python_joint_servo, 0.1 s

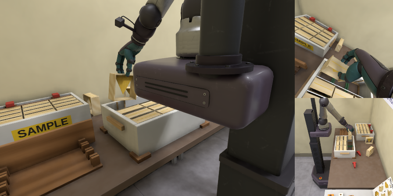R joints 68 33 68 141 45 -20 -57, 414 27 1036, 3 19 -98, 100 -2 3, 35, tips 15 21 124, 24 71 125, 7 71 125, -10 42 56, -22 42 51. Torso joints 797. Base. Camera -186 383 1145, 75 -59 -31, -63 -78 -5
arm.servo_j([1.179, 0.577, 1.190, 2.458, 0.789, -0.343, -1.003])
arm.gripper.move(0.035)
arm.move_thumb(0.015, 0.021, 0.124)
arm.move_index(0.024, 0.071, 0.125)
arm.move_middle(0.007, 0.071, 0.125)
arm.move_ring(-0.010, 0.042, 0.056)
arm.move_little(-0.022, 0.042, 0.051)
torso.move(0.797)
base.move(0.000, 0.000, 0.000)

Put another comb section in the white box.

arm.servo_j([1.170, 0.606, 1.179, 2.458, 0.775, -0.366, -1.000])
arm.gripper.move(0.020)
arm.move_thumb(0.016, 0.032, 0.122)
arm.move_index(0.023, 0.065, 0.124)
arm.move_middle(0.006, 0.065, 0.123)
